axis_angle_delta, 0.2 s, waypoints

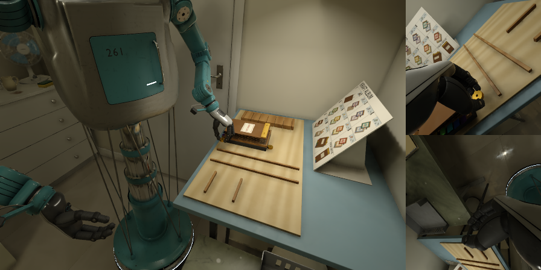R 369 -242 116, 70 72 -2, -4 1 -100, 24, tips 15 27 124, 21 67 125, 5 66 125. L 229 310 54, 0 0 -100, -91 -41 0, 17, tips 16 -30 124, 23 -61 125, 7 -62 125. Base. Camera 741 -268 540, -64 57 -52, 67 74 -1

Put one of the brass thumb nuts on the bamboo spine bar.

right gripper: 2.5; thumb: 0.0 0.0 0.0; index: 0.0 0.0 0.0; middle: 0.0 -0.1 0.0
left position: 0.0 0.0 1.1; gripper: 0.2; thumb: 0.1 -1.1 -0.3; index: -0.1 0.5 -0.2; middle: -0.1 0.5 -0.2
base: 0.0 0.0 0.0
